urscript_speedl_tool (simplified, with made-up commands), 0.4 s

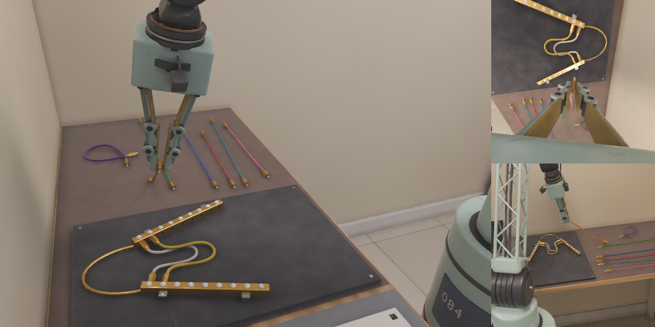R -153 358 669, -20 97 16, -97 -18 -15, 11. Base. Camera 547, 1 48 88, 100 -2 0

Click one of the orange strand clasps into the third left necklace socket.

speedl(in_tool([0.200, -0.076, 0.098, -0.04, -0.03, 0.24]), a=5)
rq_move(255)
set_base([0.000, 0.000, 0.000])
